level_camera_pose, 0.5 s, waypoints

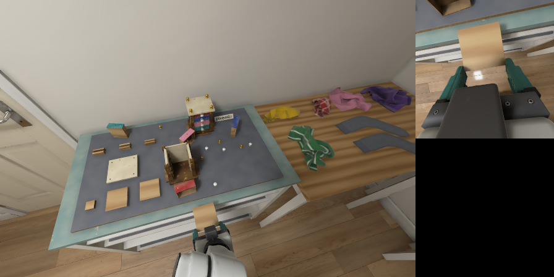R 4 611 79, -13 86 49, 97 0 26, 77. Base. Camera 680, 0 80 60, 100 0 0
R501653270487586549597500526077 B500500500

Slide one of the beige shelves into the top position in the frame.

R480636296487587548597500526067
